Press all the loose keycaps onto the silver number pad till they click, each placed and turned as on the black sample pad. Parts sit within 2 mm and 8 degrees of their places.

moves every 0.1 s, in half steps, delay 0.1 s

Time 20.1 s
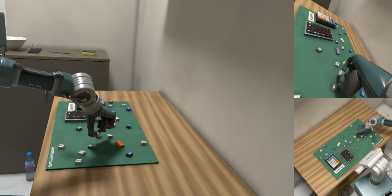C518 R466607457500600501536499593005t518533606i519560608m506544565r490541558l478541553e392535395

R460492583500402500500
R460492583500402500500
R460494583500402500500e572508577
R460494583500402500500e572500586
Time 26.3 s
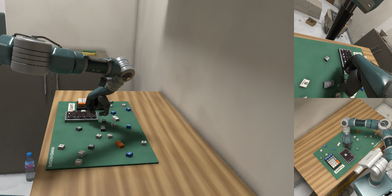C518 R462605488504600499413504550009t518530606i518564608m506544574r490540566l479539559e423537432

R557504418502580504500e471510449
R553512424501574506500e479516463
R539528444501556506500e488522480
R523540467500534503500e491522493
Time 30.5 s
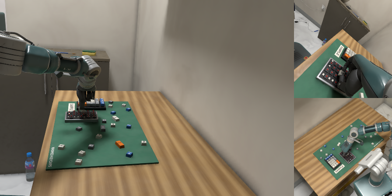C518 R440604506498600499474500597005t518533606i518560608m506545564r490542557l479541552e413534414

hold
hold
hold
hold
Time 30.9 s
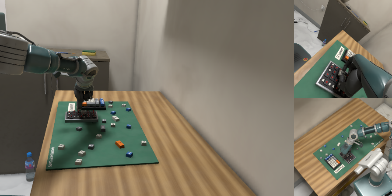C518 R438605507498600499475500597005t518533606i518560608m506545564r490542557l479541552e414534415

R499508502501504498500
R499518502503506500500
R499520502
R499516502
hold
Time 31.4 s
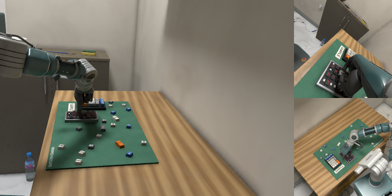C518 R438608507498600501477499597005t518533606i518560608m506545564r490542557l479541552e414536415

R499502502498500499500
hold
hold
R499500502t500503499i500496499
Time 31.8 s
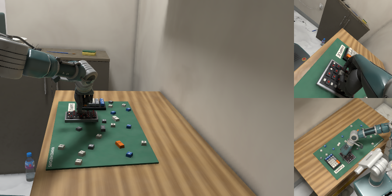C518 R438609507498600500477499597005t518533606i518560608m506545564r490542557l479541552e414536415

Rt500501500i500499500
R499498502t500499500i500501500
R499494502t500498500i500502500
R499488502t500497500i500503500
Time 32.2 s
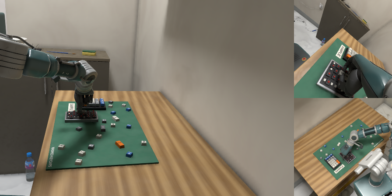C518 R438609507499600500477499597005t518533606i518560608m506545564r490542557l479541552e414536415

R498484496t500499500i500503500m500499504r500499503l500499502
R502488484491500498500m500500506r500497503l501497503
R507494475484500498500m500500506r500499506l500498505
R506498482487500497500t499500500m500500506
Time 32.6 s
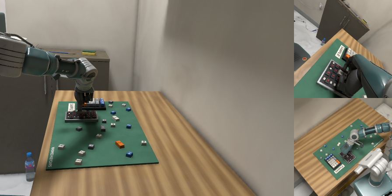C518 R439607506499600498477502597008t518531606i518563608m506544567r490540560l479540554e413534414

Rl500500503
Ri499500500m500499503r500500502
Rr500500502l501500502
R499502502m500500501r500500502
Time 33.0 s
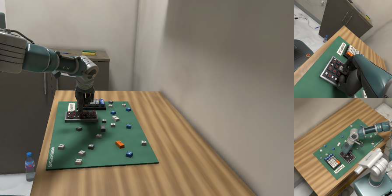C518 R440606503500600493477507597008t517531606i518564608m506543574r490540564l479539558e413533414

R499516502l500500501e503504505
R498526503e505510504
R496520502e503508502
hold
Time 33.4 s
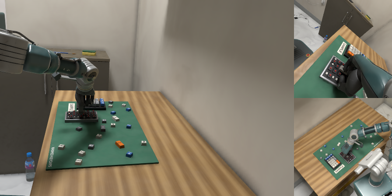C518 R440609504500600493477507597007t517531606i518562606m506543574r490540566l479539559e414533415

hold
Ri499502503
Ri499503503
R497498498i499503504
R500484500i499504504
R508474516500506500500i499503503
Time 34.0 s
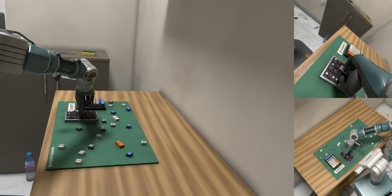C518 R440609503500600493477507597008t517531606i518563607m506544574r490540566l479539559e414533415

R520472539501514498500i500500499
R541482568501524498500i500498498e531484548
R558494594504532498500e544488573
R567498609506538499500e545496584
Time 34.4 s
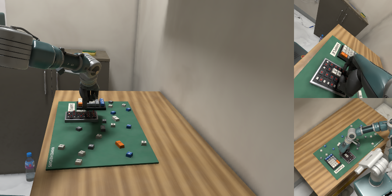C518 R445604510500600494487506599009t517531606i517564608m506544574r490540566l479539559e417531420

R568498610507542498500e542496592
R565504605507540498500e535494594
R561510597506536499500e529502595
R545526572506528499500e520512575
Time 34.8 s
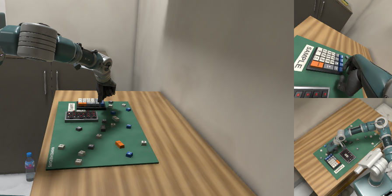C518 R458604531499600497512503599008t517531606i518564608m506544574r490540566l479539559e426529440

R527540547504518498500
R511532519
R502510507
hold
